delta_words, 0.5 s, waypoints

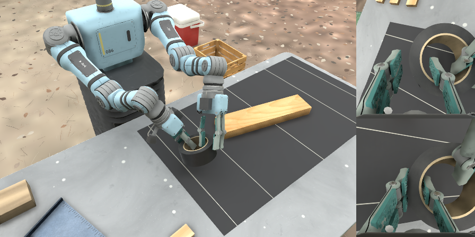R 23 697 611, 55 83 1, 53 -34 -78, 20. L 86 645 568, -6 77 -64, -79 36 50, 45. Camera 772, -1 69 72, 100 2 0

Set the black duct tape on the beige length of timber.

R up 1 tipaway 0 close 20 L left 2 down 13 near 12 tipnear 1 tipright 2
